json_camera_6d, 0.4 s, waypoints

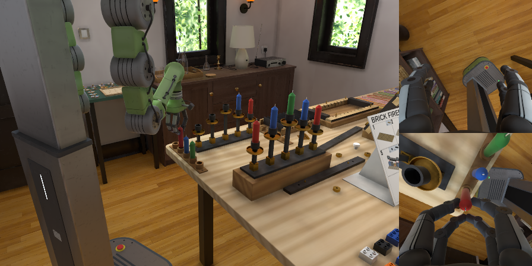R -99 -12 1271, 2 91 41, -50 36 -79, 15, tips 18 -15 146, 18 16 145, -18 6 146, -18 -4 146. L -696 -42 1391, 2 92 39, 99 -7 13, 126, tips 18 74 147, 18 -74 147, -18 -74 147, -18 74 147. Base. Camera 599, -2 -92 -40
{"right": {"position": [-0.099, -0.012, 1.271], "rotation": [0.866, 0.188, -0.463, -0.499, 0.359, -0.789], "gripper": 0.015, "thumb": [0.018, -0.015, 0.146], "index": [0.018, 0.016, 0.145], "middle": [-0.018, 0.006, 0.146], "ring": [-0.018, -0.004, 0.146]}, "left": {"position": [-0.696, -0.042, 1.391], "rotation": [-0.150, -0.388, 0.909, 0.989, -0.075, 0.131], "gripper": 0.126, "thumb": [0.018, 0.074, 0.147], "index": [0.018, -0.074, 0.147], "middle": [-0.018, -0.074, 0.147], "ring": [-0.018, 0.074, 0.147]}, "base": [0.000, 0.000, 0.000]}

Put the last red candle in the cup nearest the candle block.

{"right": {"position": [-0.060, -0.099, 1.254], "rotation": [0.784, 0.236, -0.575, -0.621, 0.319, -0.716], "gripper": 0.001, "thumb": [0.018, 0.003, 0.137], "index": [0.018, -0.010, 0.132], "middle": [-0.018, -0.022, 0.129], "ring": [-0.018, 0.024, 0.128]}, "left": {"position": [-0.696, -0.041, 1.391], "rotation": [-0.149, -0.388, 0.909, 0.989, -0.075, 0.130], "gripper": 0.126, "thumb": [0.018, 0.074, 0.147], "index": [0.018, -0.074, 0.147], "middle": [-0.018, -0.074, 0.147], "ring": [-0.018, 0.074, 0.147]}, "base": [0.000, 0.000, 0.000]}
